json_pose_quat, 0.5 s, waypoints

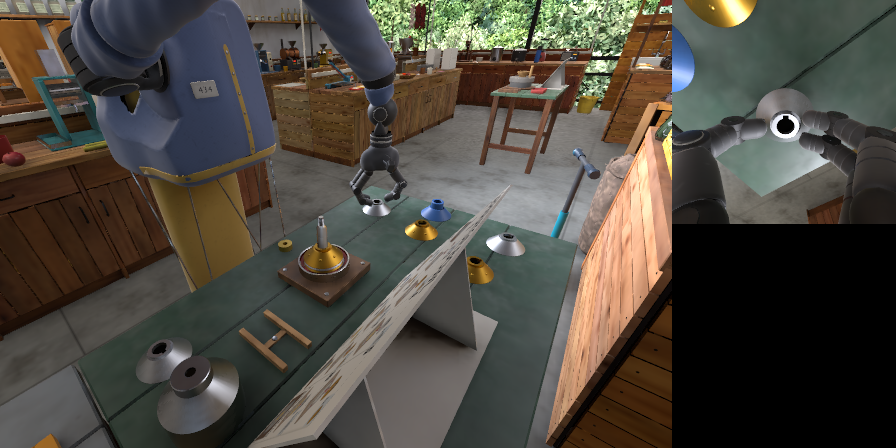R 574 182 28, -1 0 -100, -67 -74 1, 40, tips 0 -32 158, 15 30 160, -15 30 160. Base. Camera 977 -547 452, -53 67 -52, 80 60 -3
{"arm": {"position": [0.574, 0.182, 0.028], "rotation": [0.004, 0.933, -0.361, -0.003], "gripper": 0.040, "thumb": [0.000, -0.032, 0.158], "index": [0.015, 0.030, 0.160], "middle": [-0.015, 0.030, 0.160]}, "base": [0.000, 0.000, 0.000]}

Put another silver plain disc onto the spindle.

{"arm": {"gripper": 0.023, "thumb": [0.000, -0.022, 0.157], "index": [0.015, 0.022, 0.159], "middle": [-0.015, 0.022, 0.159]}}
